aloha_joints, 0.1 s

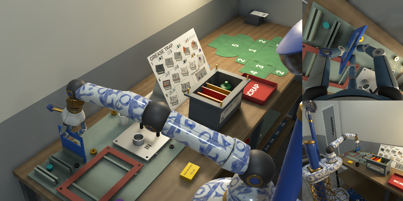R joints -20 65 -29 36 26 64 92, 767 132 143, 31 1 -95, 3 -100 0, 24, tips 0 -20 147, 18 10 147, -17 10 146. Torso joints 577. Base. Camera -133 763 1057, 50 -64 -59, -79 -61 -1
[-0.353, 1.134, -0.504, 0.633, 0.450, 1.124, 1.607, 0.17, 0.000, -0.020, 0.147, 0.018, 0.010, 0.147, -0.017, 0.010, 0.146, 0.577, 0.000, 0.000, 0.000]

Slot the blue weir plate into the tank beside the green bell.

[-0.354, 1.132, -0.505, 0.637, 0.449, 1.122, 1.606, 0.16, 0.000, -0.019, 0.147, 0.017, 0.009, 0.146, -0.017, 0.010, 0.146, 0.577, 0.000, 0.000, 0.000]
